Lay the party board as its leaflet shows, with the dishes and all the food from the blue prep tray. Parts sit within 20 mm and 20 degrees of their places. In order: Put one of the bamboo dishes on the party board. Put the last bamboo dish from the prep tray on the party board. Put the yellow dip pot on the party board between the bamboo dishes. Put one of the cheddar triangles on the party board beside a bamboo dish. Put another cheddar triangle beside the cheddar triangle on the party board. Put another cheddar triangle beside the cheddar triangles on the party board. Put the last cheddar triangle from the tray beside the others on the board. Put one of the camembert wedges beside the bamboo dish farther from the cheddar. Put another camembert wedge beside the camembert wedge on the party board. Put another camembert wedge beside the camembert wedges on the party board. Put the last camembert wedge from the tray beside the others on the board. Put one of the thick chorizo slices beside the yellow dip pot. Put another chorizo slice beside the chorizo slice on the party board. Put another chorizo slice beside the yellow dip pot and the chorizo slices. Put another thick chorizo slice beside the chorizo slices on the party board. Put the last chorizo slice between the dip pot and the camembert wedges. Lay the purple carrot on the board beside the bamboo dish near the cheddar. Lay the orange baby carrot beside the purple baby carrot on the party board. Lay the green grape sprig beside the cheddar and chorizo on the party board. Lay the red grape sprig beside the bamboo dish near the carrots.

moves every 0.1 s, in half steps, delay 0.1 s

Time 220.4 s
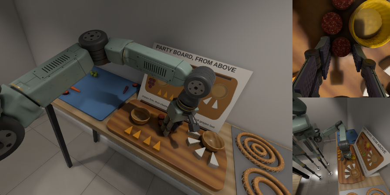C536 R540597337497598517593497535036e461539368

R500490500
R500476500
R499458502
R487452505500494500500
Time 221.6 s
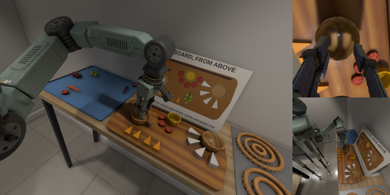C536 R509585349498599513564491577041e431535378

R401500538497452496500
R401500538495452496500
R401502538495452496500
R398502539495450496500
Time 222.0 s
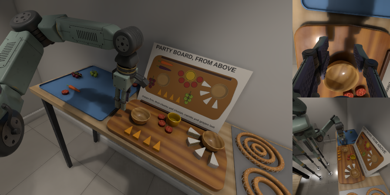C536 R487585357499599510532490594041e405535378

R402500536496452498500
R401500538496452498500e393518464
R403500538496452498500e396524458
R400500539496452498500
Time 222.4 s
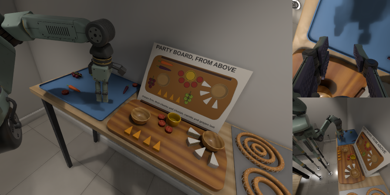C536 R462585366499600507490493599041e374540368

R403500538496452498500
R403500537496452498500
R401502538496452498500
R401502538496454498500
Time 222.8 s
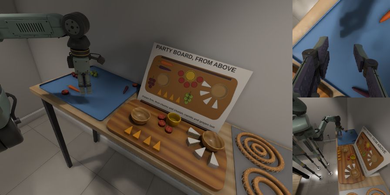C536 R443585373500600504459496591041e358544358

R401504538496452498500e438498420
R403514537496452500500e449484416
R412528532497458501500e461498433
R432538528499468502500e470514455
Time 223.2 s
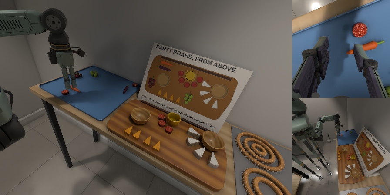C536 R421587381500600501430500571041e344545341

R461536517499482502500
R484524506500492500500
R495510502
hold
